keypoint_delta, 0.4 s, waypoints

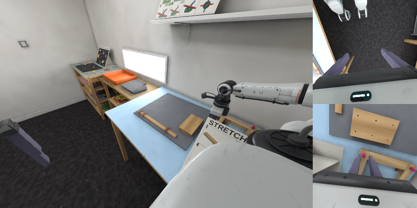R 319 469 427, 0 100 0, 62 0 79, 30. L -331 266 84, 0 100 0, -71 0 -71, 128. Base. Head -45 35. Camera 1354, 0 57 82, 100 0 0

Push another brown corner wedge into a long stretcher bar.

R390500524522499489476500509 L500500500 E500500
